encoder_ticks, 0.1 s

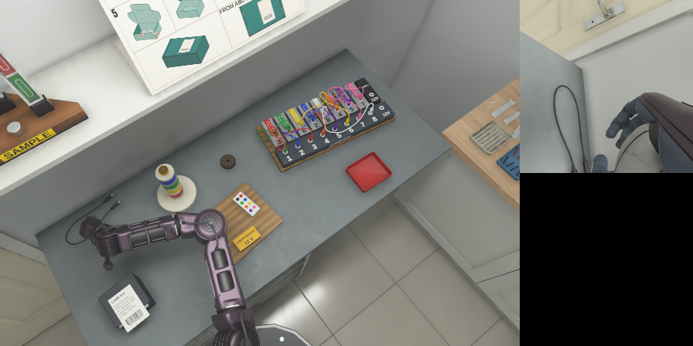R joints 123 84 -113 98 53 -71 25, 475 -530 134, -1 -43 -90, 96 -27 12, 12, tips 14 22 91, 14 57 91, 6 36 63, -8 34 55, -18 33 50. Torso joints 622. Base. Camera -6 -147 1261, -2 -42 -91, -100 9 -2
3446,3009,766,3161,2652,1242,2336,12,14,22,91,14,57,91,6,36,63,-8,34,55,-18,33,50,622,0,0,2048

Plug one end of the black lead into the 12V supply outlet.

3418,3015,784,2981,2728,1286,2307,12,14,22,90,14,56,91,6,37,63,-8,33,55,-18,33,50,622,0,0,2048
